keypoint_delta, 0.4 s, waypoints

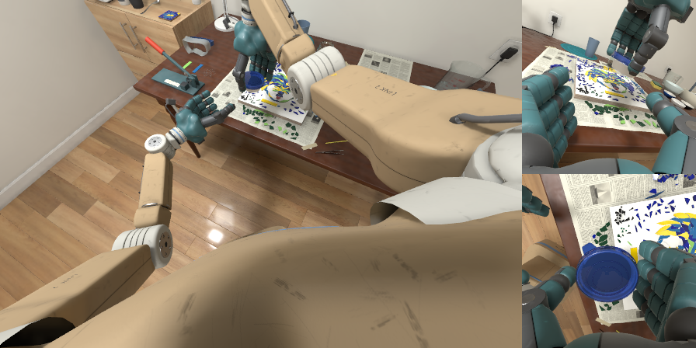R -32 441 639, -3 100 1, 60 1 80, 88, tips 0 -61 180, 43 52 184, 14 52 184, -14 52 184, -43 52 184. L -165 496 541, 67 0 74, 68 -41 -61, 111, tips 0 70 180, 43 -66 183, 14 -66 183, -14 -66 183, -43 -66 183. Camera 612, 0 90 44, 100 0 0

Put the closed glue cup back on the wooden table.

R592521494515496498460501495t500514500i500493500m500493500r500493500l500493500 L494501493503496496497500502t500499500i500500500m500500500r500500500l500500500
